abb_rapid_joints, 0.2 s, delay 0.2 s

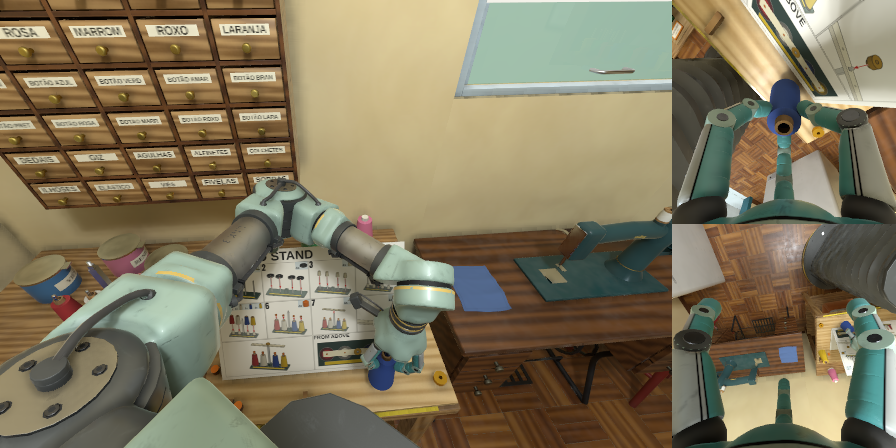R joints 155 56 -114 103 -110 149 76, 336 -339 1404, 0 0 -100, 0 100 0, 142, tips 0 -82 147, 71 41 147, -71 41 147. L joints 76 28 -93 125 -143 116 89, 355 107 983, -3 10 -99, 87 50 3, 34, tips 0 25 146, 21 -12 146, -22 -12 146. Torso joints 491. Base. Camera 96 47 1536, 63 43 -65, 57 -82 0
T_ROB_R: MoveAbsJ [154.7,56.3,-113.6,102.6,-110.4,149.5,76.2], vmax, fine, tool0;
T_ROB_R: g_MoveTo 142.1;
T_ROB_R: Set_thumb [0.0,-81.8,146.7];
T_ROB_R: Set_index [70.7,40.8,146.7];
T_ROB_R: Set_middle [-70.7,40.8,146.7];
T_ROB_L: MoveAbsJ [75.9,28.3,-93.3,125.4,-142.5,116.3,89.0], vmax, fine, tool0;
T_ROB_L: g_MoveTo 33.7;
T_ROB_L: Set_thumb [0.0,25.4,145.8];
T_ROB_L: Set_index [20.7,-12.0,145.9];
T_ROB_L: Set_middle [-22.1,-12.4,146.0];
Set_torso [490.8];
Set_base [0.0,0.0,0.0];

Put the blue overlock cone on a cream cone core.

T_ROB_R: Set_middle [-70.7,40.8,146.8];
T_ROB_L: MoveAbsJ [88.2,29.3,-83.3,129.4,-129.2,125.6,88.7], vmax, fine, tool0;
T_ROB_L: g_MoveTo 18.4;
T_ROB_L: Set_thumb [0.0,11.9,140.3];
T_ROB_L: Set_index [3.7,-1.9,136.9];
T_ROB_L: Set_middle [-4.5,-2.9,137.5];
